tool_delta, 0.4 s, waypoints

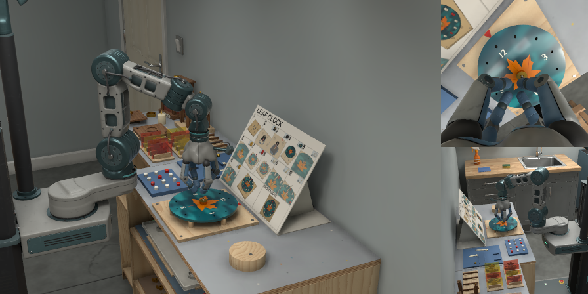R -64 790 1621, 0 100 0, -88 0 -47, 21, tips 0 -20 158, 20 0 157, 0 20 158, -20 0 157. Base. Camera 871, 0 38 93, 100 0 0

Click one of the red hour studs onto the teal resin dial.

R455499496500500448499t500500500i500500500m500500500r500500500 B500500500
